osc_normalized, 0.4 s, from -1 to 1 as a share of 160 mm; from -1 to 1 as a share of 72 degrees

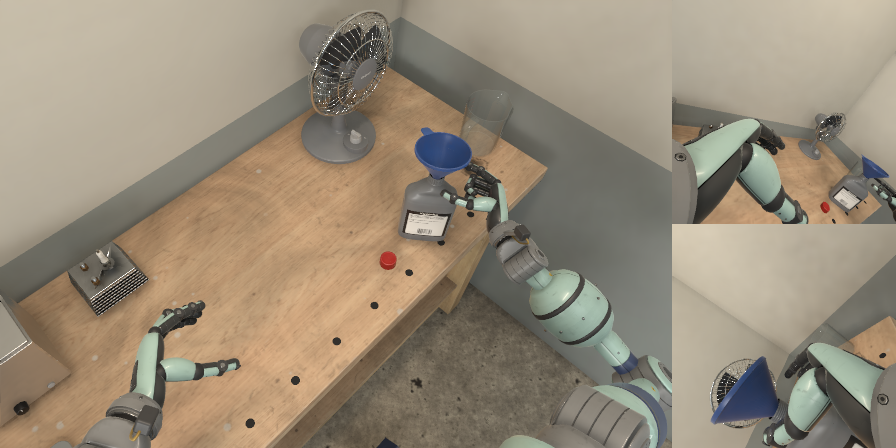R 496 -520 230, 97 24 3, 24 -97 0, 51, tips 15 2 124, 15 92 126, 7 43 74, -10 40 66. L 518 61 353, -12 -86 -49, -99 14 0, 88, tips 15 5 125, 21 -98 126, 4 -98 125, -12 -99 122. Camera 208 134 1043, 39 -40 -83, -70 -71 1

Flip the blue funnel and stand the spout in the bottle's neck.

[-0.345, 0.001, 0.001, 0.000, 0.000, 0.000, -0.07, 0.000, 0.000, 0.000, 0.000, 0.000, 0.000, 0.000, 0.000, 0.000, 0.000, 0.000, 0.000, 0.000, 0.000, 0.000, 0.000, 0.000, 0.000, -0.83, 0.000, 0.000, 0.000, 0.000, 0.000, 0.000, 0.000, 0.000, 0.000, 0.000, 0.000, 0.000]
